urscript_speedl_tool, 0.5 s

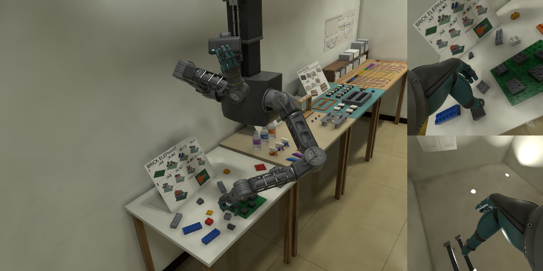R 36 259 1270, -38 -91 20, 10 -25 -96, 96, tips 15 -12 123, 21 106 124, 4 106 125, -13 107 122. L 21 1039 1220, 1 100 2, 73 1 -69, 53, tips 15 -13 124, 23 -80 125, 6 -80 125, -10 -40 66. Base. Camera 1862, -5 44 90, 99 11 0

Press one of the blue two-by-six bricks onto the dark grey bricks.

speedl(in_tool([0.000, 0.000, 0.000, 0.00, 0.00, 0.00]), a=5) # right
rq_move(0) # right
set_thumb([0.000, 0.000, 0.000]) # right
set_index([0.000, 0.000, 0.000]) # right
set_middle([0.000, 0.000, 0.000]) # right
set_ring([0.000, 0.000, 0.000]) # right
speedl(in_tool([-0.213, 0.008, 0.004, -0.01, -0.01, 0.04]), a=5) # left
rq_move(115) # left
set_thumb([0.000, 0.000, 0.000]) # left
set_index([0.000, 0.000, 0.000]) # left
set_middle([0.000, 0.000, 0.000]) # left
set_ring([0.000, 0.000, 0.000]) # left
set_base([0.000, 0.000, 0.000])
